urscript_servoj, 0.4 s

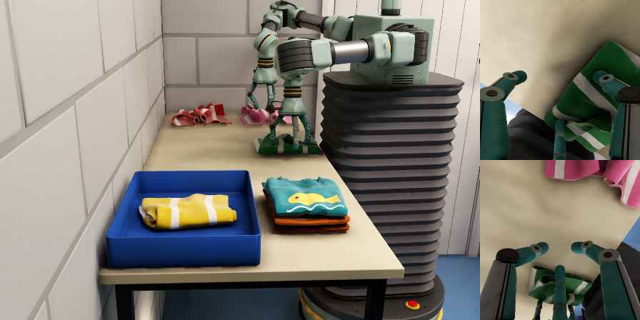R joints 109 47 -120 125 -113 82 66, 403 -224 109, 0 0 -100, -96 27 0, 43, tips 0 -29 146, 25 14 147, -26 15 147. L joints 88 18 -107 123 -131 103 43, 353 75 48, 0 17 -99, 86 -51 -9, 116, tips 0 66 147, 57 -33 147, -57 -33 147. Torso joints 330. Base. Camera 685 1628 506, -10 -94 -31, -100 10 1
servoj([1.8959, 0.8188, -2.1020, 2.1802, -1.9657, 1.4334, 1.1606]) # right
rq_move(178) # right
set_thumb([0.000, -0.029, 0.146]) # right
set_index([0.025, 0.014, 0.147]) # right
set_middle([-0.026, 0.015, 0.147]) # right
servoj([1.5428, 0.3101, -1.8717, 2.1433, -2.2862, 1.8030, 0.7517]) # left
rq_move(47) # left
set_thumb([0.000, 0.066, 0.147]) # left
set_index([0.057, -0.033, 0.147]) # left
set_middle([-0.057, -0.033, 0.147]) # left
set_torso([0.330])
set_base([0.000, 0.000, 0.0000])

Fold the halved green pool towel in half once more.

set_thumb([0.000, -0.030, 0.146]) # right
set_middle([-0.025, 0.015, 0.147]) # right
servoj([1.5271, 0.2197, -1.8549, 2.0744, -2.2763, 1.8121, 0.7681]) # left
set_middle([-0.057, -0.033, 0.146]) # left
